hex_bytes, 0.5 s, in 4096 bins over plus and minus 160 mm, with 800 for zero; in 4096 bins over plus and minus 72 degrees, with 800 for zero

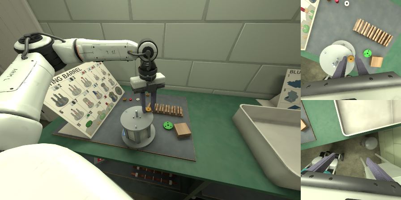R 462 200 -7, 0 100 0, 85 0 -53, 128. L -9 330 353, 0 100 0, 92 0 38, 34. Head 32 38. Camera 490, 0 62 79, 100 0 0

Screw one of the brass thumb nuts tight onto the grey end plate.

8008008008008008000007FD80B7F77FE7FA1C4BC7800800
